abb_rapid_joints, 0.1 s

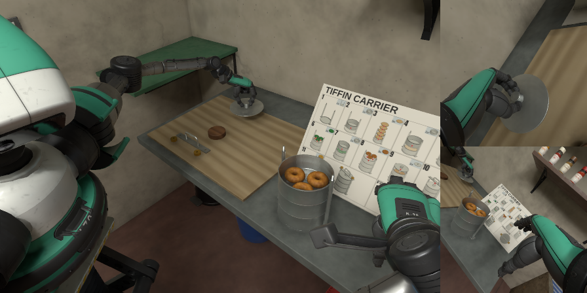R joints 84 7 -37 48 88 -75 -50, 651 38 278, 8 38 -92, 20 90 39, 96, tips 15 -12 123, 21 106 124, 4 106 125, -13 107 122, -28 104 102. L joints 96 102 -103 62 120 -39 -33, 352 778 90, 8 4 -100, -93 -35 -8, 18, tips 15 -29 124, 24 -63 125, 6 -62 125, -9 -40 59, -21 -39 54. Torso joints 235. Base. Camera 483 -313 706, -19 78 -60, 98 16 -10
T_ROB_R: MoveAbsJ [83.7,6.8,-36.7,48.1,87.7,-75.2,-50.1], vmax, fine, tool0;
T_ROB_R: g_MoveTo 96.0;
T_ROB_R: Set_thumb [15.0,-12.1,123.0];
T_ROB_R: Set_index [21.1,105.7,124.2];
T_ROB_R: Set_middle [4.0,106.3,125.3];
T_ROB_R: Set_ring [-12.5,106.7,121.6];
T_ROB_R: Set_little [-28.1,104.4,102.2];
T_ROB_L: MoveAbsJ [95.7,102.3,-103.3,61.6,119.6,-38.8,-33.4], vmax, fine, tool0;
T_ROB_L: g_MoveTo 18.0;
T_ROB_L: Set_thumb [15.1,-29.3,123.9];
T_ROB_L: Set_index [24.1,-63.2,125.3];
T_ROB_L: Set_middle [6.0,-61.5,124.6];
T_ROB_L: Set_ring [-9.4,-40.1,59.1];
T_ROB_L: Set_little [-20.9,-39.1,53.8];
Set_torso [235.1];
Set_base [0.0,0.0,0.0];

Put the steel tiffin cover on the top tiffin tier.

T_ROB_R: MoveAbsJ [83.9,6.7,-36.7,48.0,87.7,-75.2,-50.1], vmax, fine, tool0;
T_ROB_R: Set_thumb [14.9,-12.0,123.1];
T_ROB_R: Set_index [21.1,105.6,124.3];
T_ROB_R: Set_ring [-12.6,106.7,121.6];
T_ROB_L: MoveAbsJ [93.5,107.4,-95.2,76.3,103.5,-40.2,-15.5], vmax, fine, tool0;
T_ROB_L: g_MoveTo 3.2;
T_ROB_L: Set_thumb [17.1,-49.3,117.9];
T_ROB_L: Set_index [22.1,-52.2,122.3];
T_ROB_L: Set_middle [6.0,-53.5,121.6];
T_ROB_L: Set_ring [-9.4,-41.1,56.8];
T_ROB_L: Set_little [-20.9,-40.1,51.8];
